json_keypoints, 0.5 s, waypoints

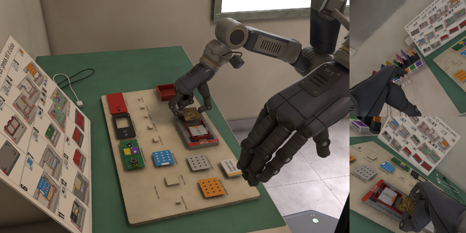R 460 -183 840, -1 8 -100, 100 0 -1, 24, tips 17 20 106, 17 74 108, 6 45 63, -10 41 56, -22 42 51. L 477 261 1049, 0 0 -100, -100 0 0, 96, tips 15 12 123, 21 -106 124, 4 -106 125, -13 -107 122, -28 -104 102. Base. Camera 720 571 1350, -23 -81 -54, -96 27 0
{"right": {"points": [461.6, -192.8, 959.2, 438.1, -182.6, 839.8, 482.5, -182.7, 839.3], "thumb": [16.5, 20.0, 106.4], "index": [16.9, 73.9, 107.6], "middle": [6.2, 44.9, 63.2], "ring": [-10.2, 41.5, 56.3], "little": [-21.7, 41.7, 51.2]}, "left": {"points": [477.5, 261.1, 1169.3, 419.2, 260.6, 1049.5, 535.2, 260.7, 1049.1], "thumb": [15.0, 12.0, 123.1], "index": [21.1, -105.7, 124.2], "middle": [4.0, -106.2, 125.3], "ring": [-12.6, -106.9, 121.5], "little": [-28.2, -104.4, 102.2]}, "base": [0.0, 0.0, 0.000]}

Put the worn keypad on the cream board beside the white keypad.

{"right": {"points": [461.8, -298.1, 962.5, 446.6, -277.7, 844.4, 475.7, -277.7, 844.2], "thumb": [16.6, 26.0, 104.6], "index": [17.8, 67.9, 105.5], "middle": [6.2, 44.9, 62.3], "ring": [-10.0, 43.3, 55.5], "little": [-21.2, 41.3, 51.4]}, "left": {"points": [477.7, 260.6, 1169.3, 419.3, 260.1, 1049.4, 535.3, 260.2, 1049.1]}, "base": [0.1, 0.1, 0.000]}
